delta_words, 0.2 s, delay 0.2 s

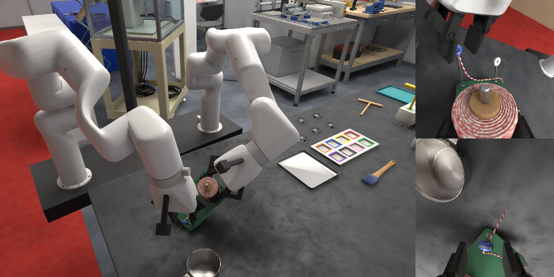R -58 554 469, 17 98 11, -97 14 21, 44. L 14 553 563, -77 61 -20, -51 -40 76, 55. Camera 1484, 1 56 83, 100 -1 0

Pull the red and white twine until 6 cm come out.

R left 11 down 23 near 27 L right 1 up 3 tipaway 0 close 6
